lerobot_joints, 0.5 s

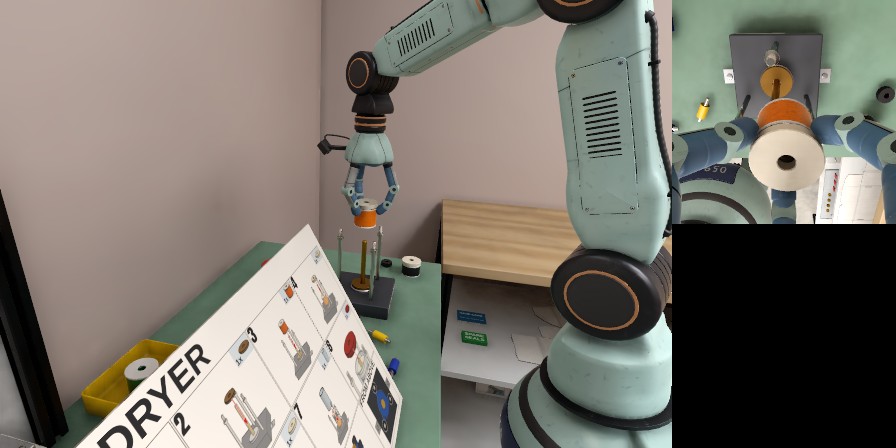R joints 31 0 106 5 66 86, 339 -197 212, 0 0 -100, -49 -87 0, 40, tips 0 -27 146, 25 14 146, -24 14 146. Torso joints 223. Base. Camera 203 543 448, 24 -91 -35, -96 -27 3
{"j1.pos": 31.1, "j2.pos": 0.0, "j3.pos": 105.7, "j4.pos": 5.3, "j5.pos": 66.0, "j6.pos": 86.3, "grip.pos": 28, "thumb_x.pos": 0.0, "thumb_y.pos": -27.5, "thumb_z.pos": 145.9, "index_x.pos": 25.0, "index_y.pos": 14.0, "index_z.pos": 145.9, "middle_x.pos": -23.9, "middle_y.pos": 13.6, "middle_z.pos": 146.2, "t1.pos": 223.0, "forward.pos": 0.0, "left.pos": 0.0, "turn_left.pos": 0.0}

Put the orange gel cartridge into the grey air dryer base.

{"j1.pos": 29.8, "j2.pos": 0.1, "j3.pos": 109.3, "j4.pos": 5.4, "j5.pos": 62.4, "j6.pos": 87.1, "grip.pos": 18, "thumb_x.pos": 0.0, "thumb_y.pos": -20.1, "thumb_z.pos": 143.1, "index_x.pos": 15.0, "index_y.pos": 10.0, "index_z.pos": 142.9, "middle_x.pos": -13.9, "middle_y.pos": 7.6, "middle_z.pos": 142.2, "t1.pos": 223.0, "forward.pos": -0.1, "left.pos": -0.2, "turn_left.pos": 0.0}
